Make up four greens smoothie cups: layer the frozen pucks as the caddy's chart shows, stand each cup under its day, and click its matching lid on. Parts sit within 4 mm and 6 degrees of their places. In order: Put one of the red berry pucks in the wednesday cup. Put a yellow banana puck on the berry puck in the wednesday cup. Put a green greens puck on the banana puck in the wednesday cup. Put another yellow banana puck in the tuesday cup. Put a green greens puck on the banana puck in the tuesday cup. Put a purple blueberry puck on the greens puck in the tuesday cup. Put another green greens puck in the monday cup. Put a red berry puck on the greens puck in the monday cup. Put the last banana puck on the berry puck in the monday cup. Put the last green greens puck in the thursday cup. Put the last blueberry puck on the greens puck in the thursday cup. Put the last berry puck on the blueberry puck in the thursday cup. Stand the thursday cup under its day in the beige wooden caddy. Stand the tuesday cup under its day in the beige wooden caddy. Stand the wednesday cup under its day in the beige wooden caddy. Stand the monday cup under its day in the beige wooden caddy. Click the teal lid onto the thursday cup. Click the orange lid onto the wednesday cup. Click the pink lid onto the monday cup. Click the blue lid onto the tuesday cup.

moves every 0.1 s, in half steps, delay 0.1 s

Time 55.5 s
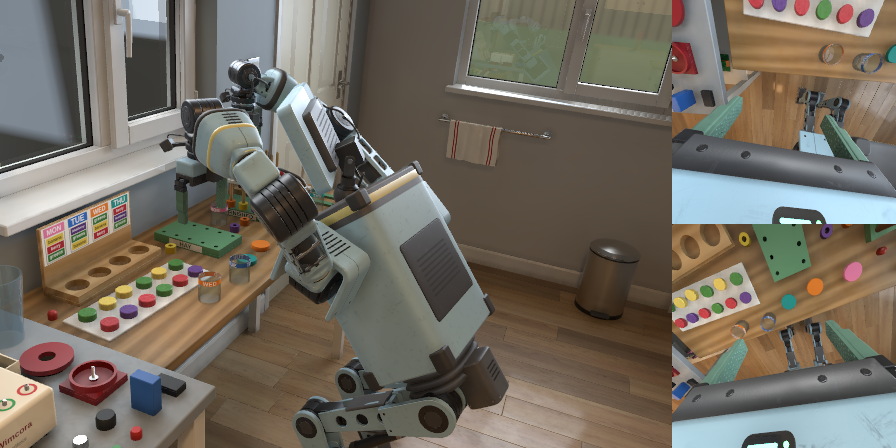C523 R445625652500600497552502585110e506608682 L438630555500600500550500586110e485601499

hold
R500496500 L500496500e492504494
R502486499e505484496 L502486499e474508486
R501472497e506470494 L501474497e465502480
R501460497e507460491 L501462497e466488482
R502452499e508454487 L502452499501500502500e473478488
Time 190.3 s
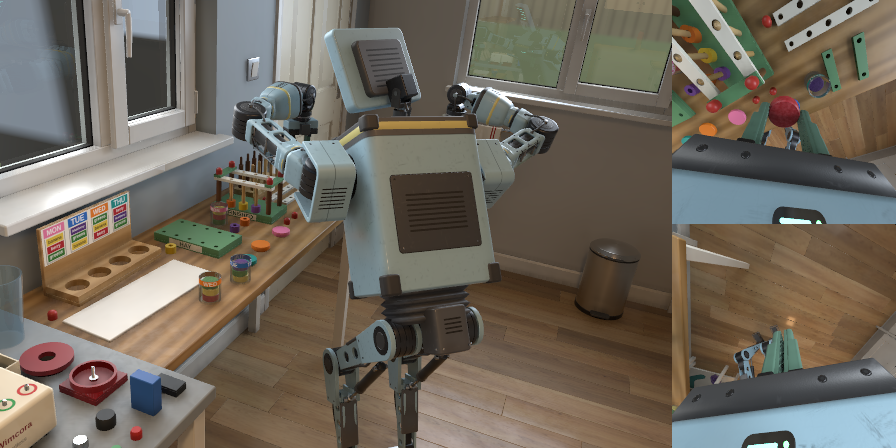C523 R614647774500600500598500521003e676612733 L479655758500600500588500548041e444611691

L538552525500504500500
L546562528500504500500
L549566531502506499500
L547566530502506499500
L543562527500504500500
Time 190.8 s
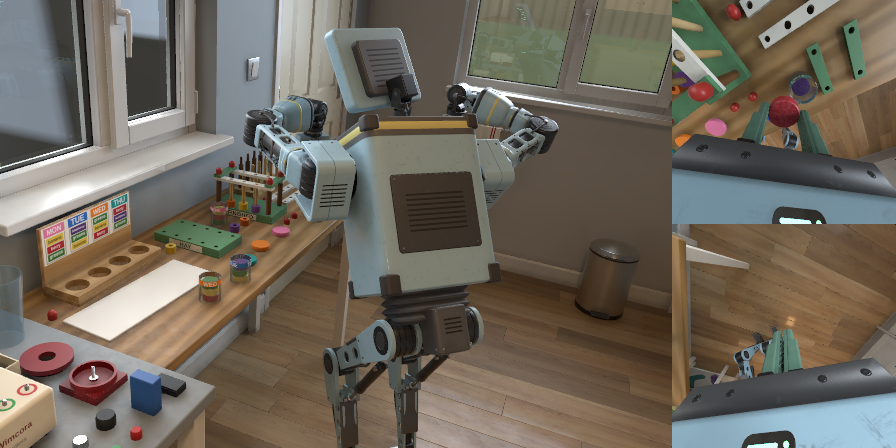C523 R614647774500600500598500521003e676612733 L491672766500600500590500543041e454620700

L536552523500504500500
L528540518
L517524511502502499500
L510514505
L505508502
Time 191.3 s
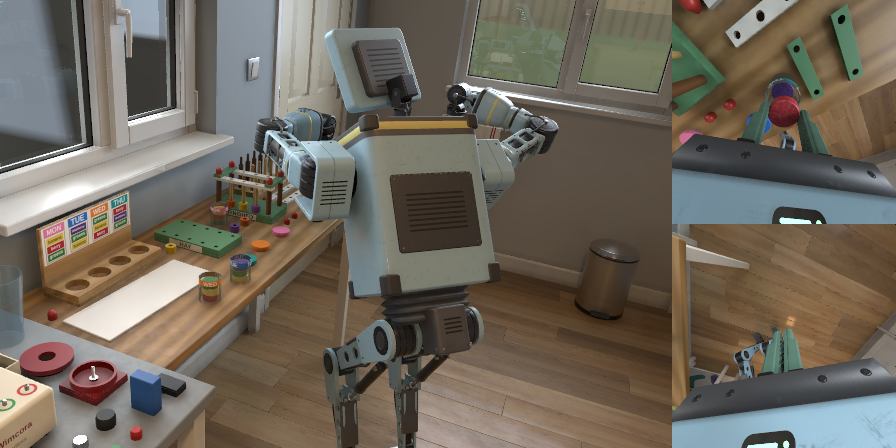C523 R614647774500600500598500521003e676612733 L498681770500600500591500541041e460625704

hold
hold
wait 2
L497504503
L495510504
L492518503
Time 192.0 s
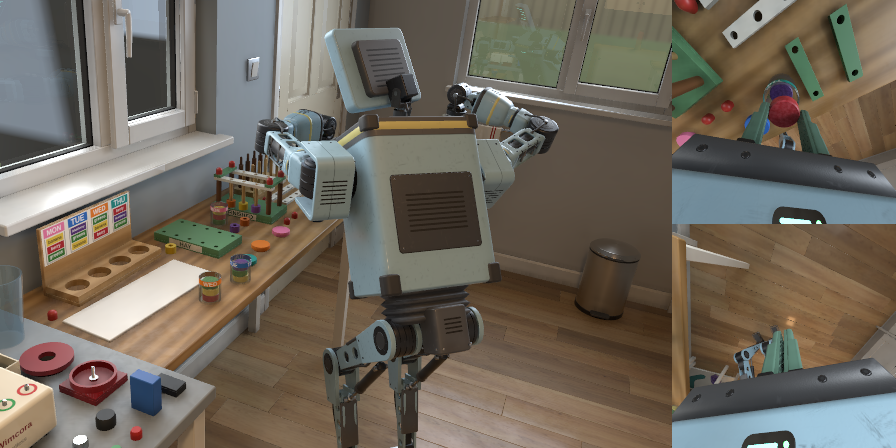C523 R614647774500600500598500521003e676612733 L498683771500600500591500541041e460626704

L491522503
L492524503
L498522501
L500514500
L500508500501500502510
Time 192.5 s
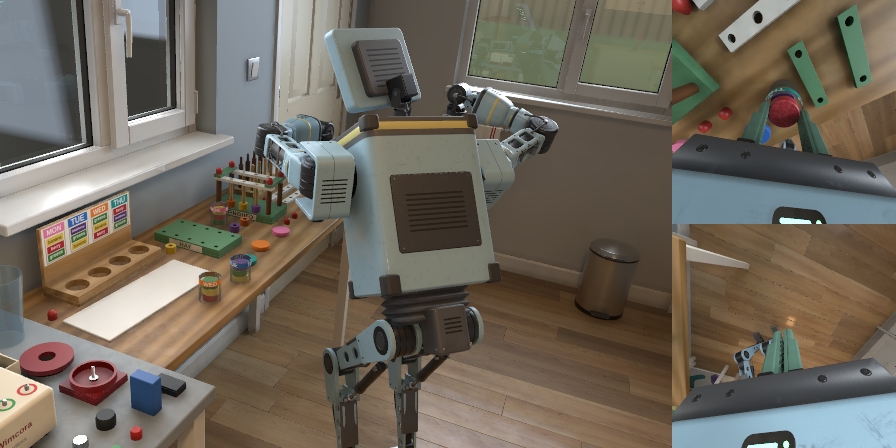C523 R614647774500600500598500521003e676612733 L496688771500600500591500541041e460628704

L500504500500500500505
hold
L500500500500500500500
L500500500500500500461
hold
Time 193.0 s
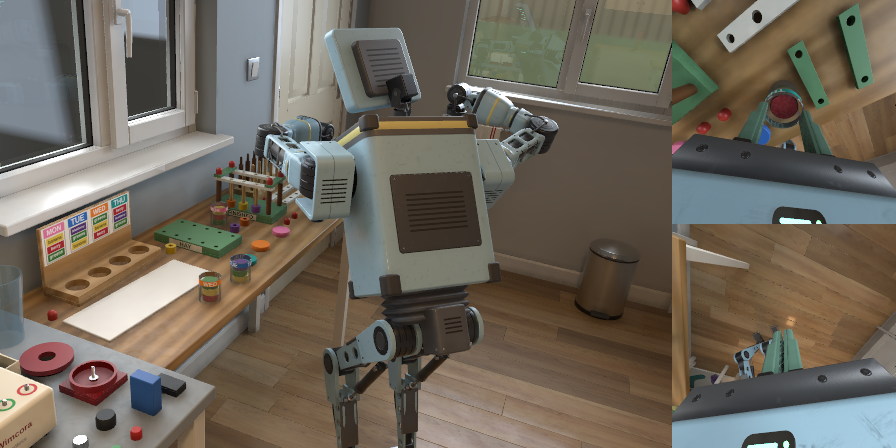C523 R614647774500600500598500521003e676612733 L496689771500600500591500541032e460629704

hold
hold
hold
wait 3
L498512501
L498524501
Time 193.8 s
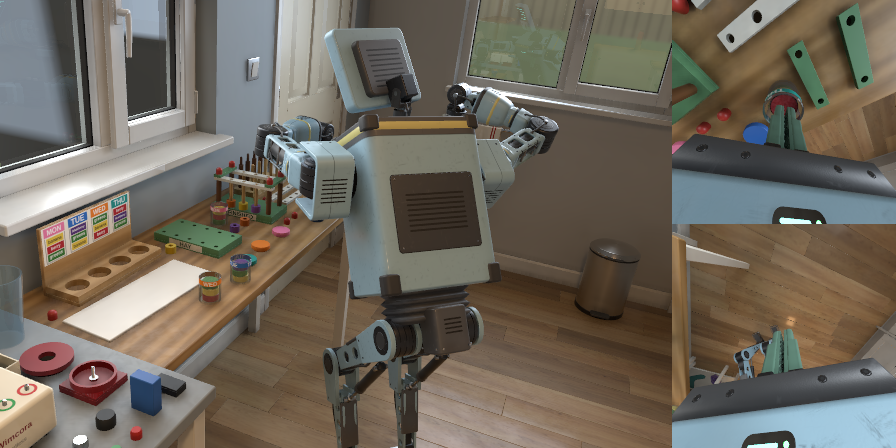C523 R614647774500600500598500521003e676612733 L496689771500600500591500541003e460629704

L498524501
L500516500
hold
hold
L501508497
hold
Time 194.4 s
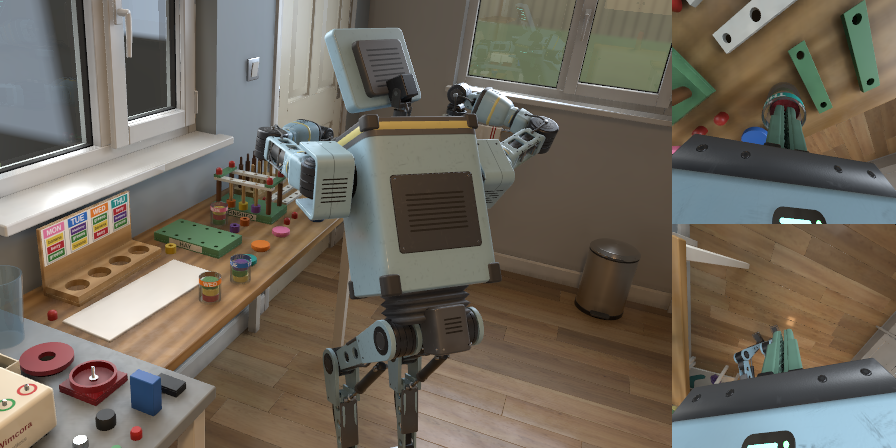C523 R614647774500600500598500521003e676612733 L496692771500600500591500541003e460631704

L501500497
L499492498
L499482498
L500474500
L500482500
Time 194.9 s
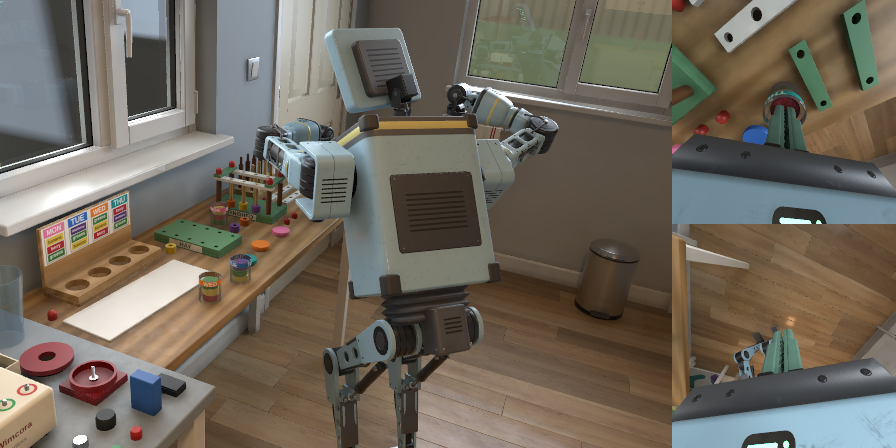C523 R614647774500600500598500521003e676612733 L496691771500600500591500541003e460630704

hold
hold
L500488500500500500540
L501476502500500500540
L501474502500500500540
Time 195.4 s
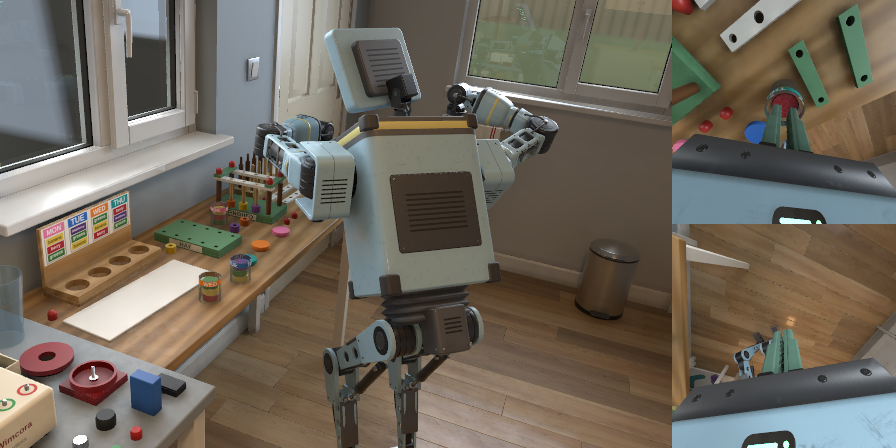C523 R614647774500600500598500521003e676612733 L496686771500600500591500541024e460628704

L500484500500500500540
L498492501500500500534
L498496501
hold
hold
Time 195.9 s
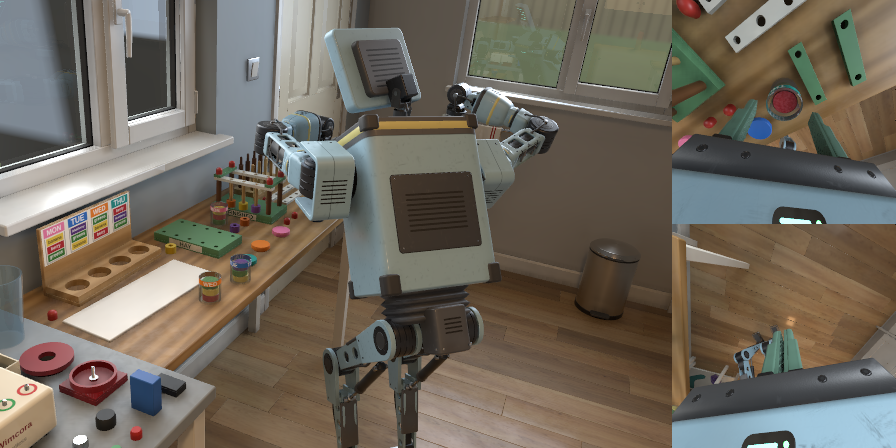C523 R614647774500600500598500521003e676612733 L496683771500600500591500541073e460626704

hold
L500520500
L500542500e504516505
L500552500e503520503
L501546502
L500532500
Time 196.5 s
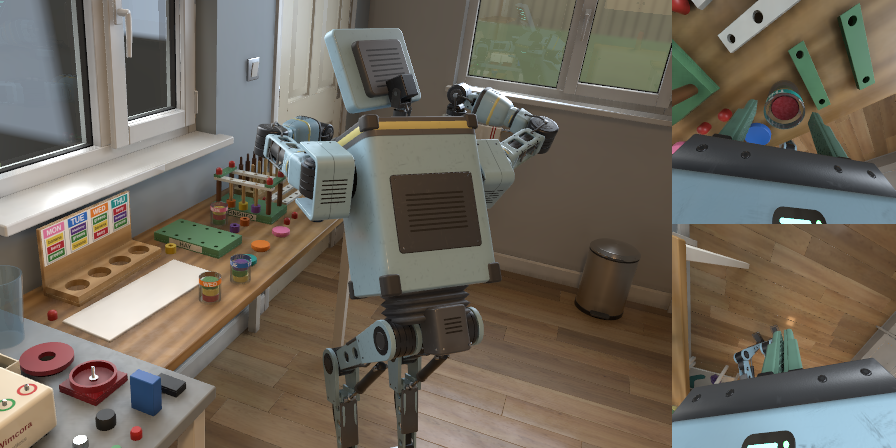C523 R614647774500600500598500521003e676612733 L496690771500600500591500541073e460629704

L500518500
L500506500
hold
L500500500501500502480
hold
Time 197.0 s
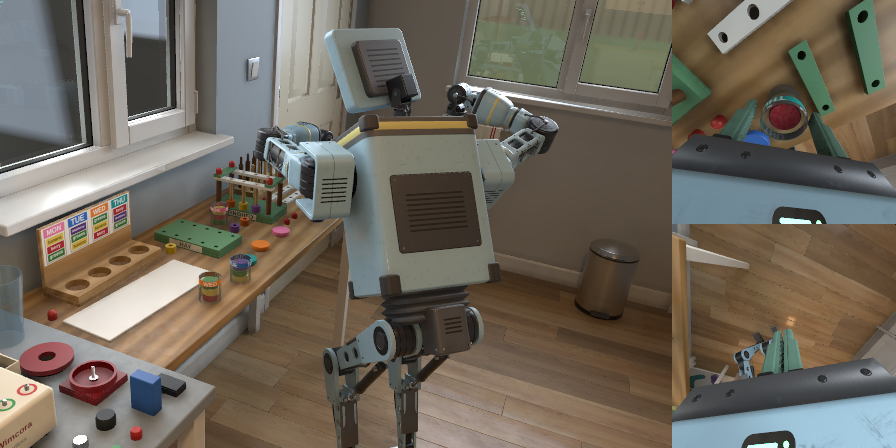C523 R614647774500600500598500521003e676612733 L496695771500600500591500541073e460632704

L500500500
hold
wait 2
L500490500
L500480500
L500464500
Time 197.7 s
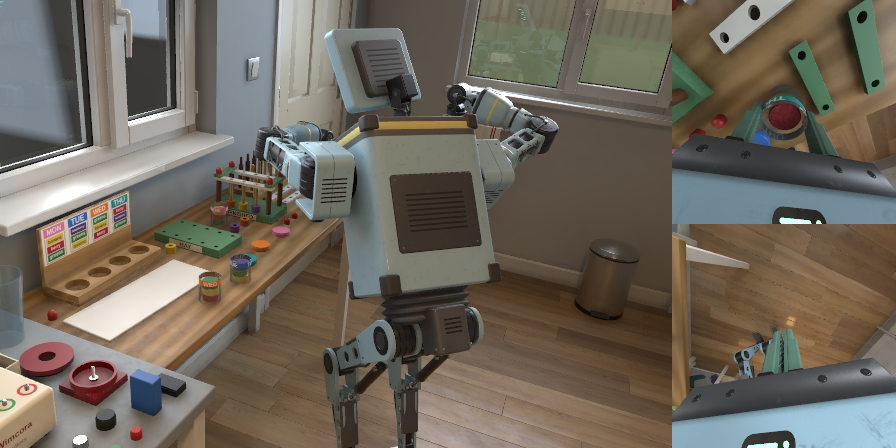C523 R614647774500600500598500521003e676612733 L496694771499600500591500541056e460631705

L500450500
L500436500
L500424500
L500412500
L500402500
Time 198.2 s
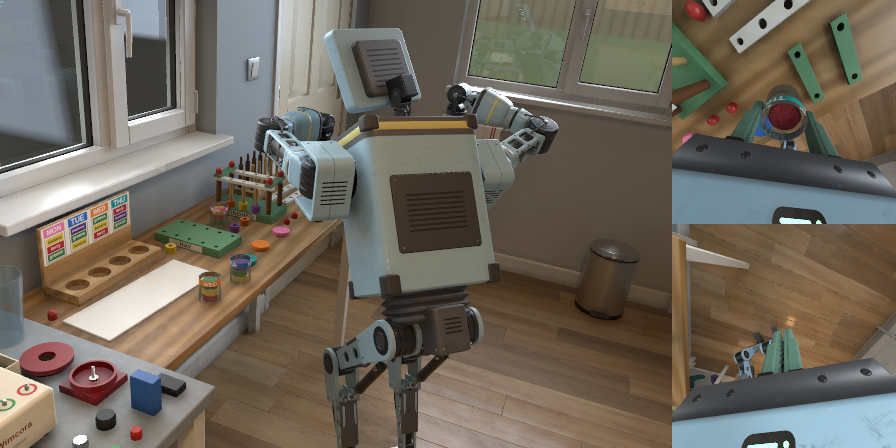C523 R614647774500600500598500521003e676612733 L496675771500600500591500541056e460622704

L499398503
L499400503
L500410500
L500424500498500501500
L500448500
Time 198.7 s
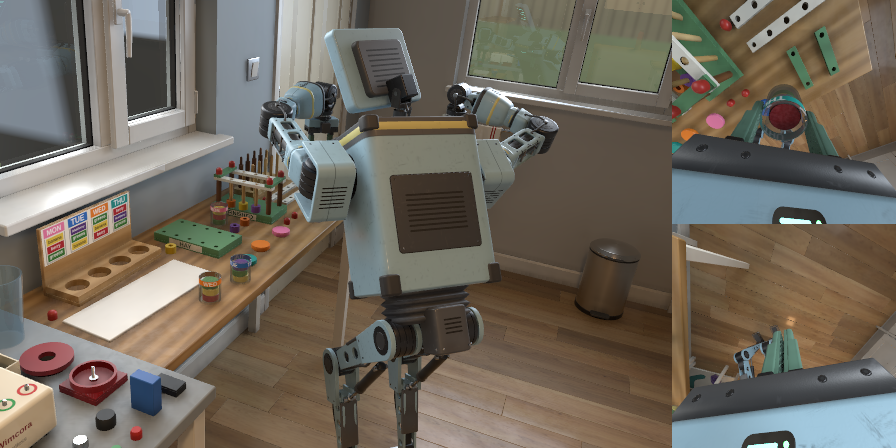C523 R614647774500600500598500521003e676612733 L496650771500600500591500541056e464610703

L500468500
hold
L500496500
L500500500
hold
hold
